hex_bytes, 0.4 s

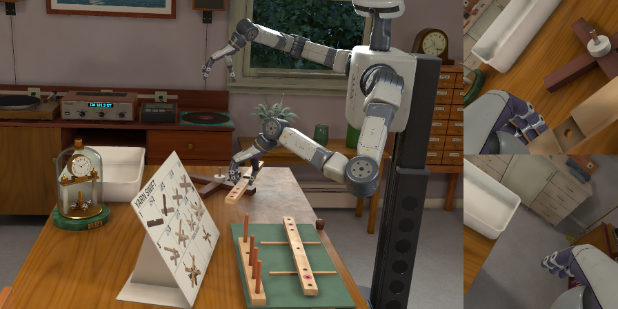R -33 384 2232, 0 100 0, -100 0 4, 96, tips 15 -12 123, 21 106 124, 4 106 125, -13 107 122, -28 104 102. L 72 647 1745, 0 100 -3, 95 -1 -31, 27, tips 15 -26 124, 21 -68 125, 4 -68 125, -13 -67 121, -28 -65 109. Base. Camera 747, 1 30 95, 100 -5 0

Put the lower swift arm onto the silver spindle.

800800800800800800000800800800800800800800800800800800800800800800B0544B774815849AF0DEA800800800800800800800800800800800800800800800800800800
